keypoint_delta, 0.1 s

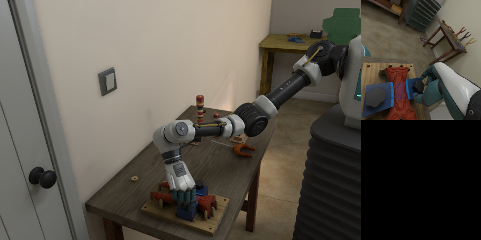R -6 674 763, 0 100 0, 43 0 -90, 25, tips 15 19 124, 15 75 126, 6 44 74, -10 40 66, -22 39 59. Base. Camera 755, -2 44 90, 100 4 0

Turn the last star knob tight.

R499500500504500495499500507t500504500i500494500m500500499r500500500l500500500 B500500500
